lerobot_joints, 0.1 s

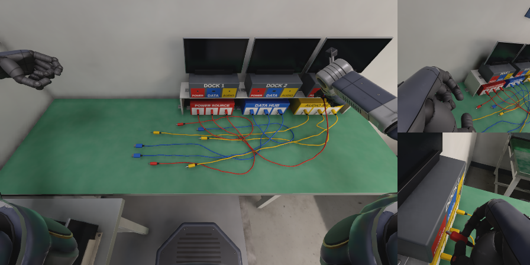R joints 56 84 -93 66 42 -75 122, 622 -515 947, 45 -2 -89, -7 -100 -1, 2, tips 21 34 106, 19 56 108, 6 45 62, -10 43 56, -22 42 51. L joints 67 72 -35 62 107 -103 8, 479 385 1140, -16 -81 -56, -98 19 1, 12, tips 18 -28 107, 17 -66 108, 6 -43 74, -10 -40 66, -21 -39 59. Torso joints 559. Base. Head 0 54. Camera 107 0 1411, 59 0 -81, 0 -100 0
{"right_j1.pos": 56.3, "right_j2.pos": 84.1, "right_j3.pos": -92.6, "right_j4.pos": 66.3, "right_j5.pos": 41.9, "right_j6.pos": -74.8, "right_j7.pos": 121.5, "right_grip.pos": 2, "right_thumb_x.pos": 21.2, "right_thumb_y.pos": 33.9, "right_thumb_z.pos": 106.4, "right_index_x.pos": 18.6, "right_index_y.pos": 56.3, "right_index_z.pos": 107.6, "right_middle_x.pos": 6.3, "right_middle_y.pos": 45.3, "right_middle_z.pos": 62.3, "right_ring_x.pos": -9.9, "right_ring_y.pos": 42.8, "right_ring_z.pos": 56.0, "right_little_x.pos": -21.9, "right_little_y.pos": 42.0, "right_little_z.pos": 50.8, "left_j1.pos": 66.6, "left_j2.pos": 71.7, "left_j3.pos": -34.8, "left_j4.pos": 61.7, "left_j5.pos": 106.6, "left_j6.pos": -103.0, "left_j7.pos": 8.3, "left_grip.pos": 12, "left_thumb_x.pos": 17.7, "left_thumb_y.pos": -27.9, "left_thumb_z.pos": 106.8, "left_index_x.pos": 17.4, "left_index_y.pos": -65.8, "left_index_z.pos": 107.8, "left_middle_x.pos": 6.3, "left_middle_y.pos": -43.5, "left_middle_z.pos": 74.0, "left_ring_x.pos": -10.2, "left_ring_y.pos": -39.7, "left_ring_z.pos": 65.8, "left_little_x.pos": -21.5, "left_little_y.pos": -39.1, "left_little_z.pos": 59.4, "t1.pos": 559.3, "forward.pos": 0.0, "left.pos": 0.0, "turn_left.pos": 0.0, "pan.pos": 0.1, "tilt.pos": 54.0}

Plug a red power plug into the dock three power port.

{"right_j1.pos": 56.9, "right_j2.pos": 84.0, "right_j3.pos": -92.5, "right_j4.pos": 66.7, "right_j5.pos": 42.0, "right_j6.pos": -73.6, "right_j7.pos": 120.1, "right_grip.pos": 1, "right_thumb_x.pos": 22.1, "right_thumb_y.pos": 46.3, "right_thumb_z.pos": 100.2, "right_index_x.pos": 20.6, "right_index_y.pos": 46.2, "right_index_z.pos": 101.4, "right_middle_x.pos": 6.3, "right_middle_y.pos": 44.5, "right_middle_z.pos": 62.9, "right_ring_x.pos": -10.0, "right_ring_y.pos": 43.0, "right_ring_z.pos": 56.0, "right_little_x.pos": -21.5, "right_little_y.pos": 42.0, "right_little_z.pos": 50.7, "left_j1.pos": 66.6, "left_j2.pos": 71.7, "left_j3.pos": -34.8, "left_j4.pos": 61.7, "left_j5.pos": 106.6, "left_j6.pos": -103.0, "left_j7.pos": 8.3, "left_grip.pos": 12, "left_thumb_x.pos": 17.7, "left_thumb_y.pos": -28.0, "left_thumb_z.pos": 107.3, "left_index_x.pos": 17.9, "left_index_y.pos": -66.1, "left_index_z.pos": 107.8, "left_middle_x.pos": 6.3, "left_middle_y.pos": -43.6, "left_middle_z.pos": 74.3, "left_ring_x.pos": -10.4, "left_ring_y.pos": -39.8, "left_ring_z.pos": 66.0, "left_little_x.pos": -21.0, "left_little_y.pos": -39.6, "left_little_z.pos": 58.5, "t1.pos": 559.3, "forward.pos": 0.0, "left.pos": 0.0, "turn_left.pos": 0.0, "pan.pos": -0.1, "tilt.pos": 53.8}
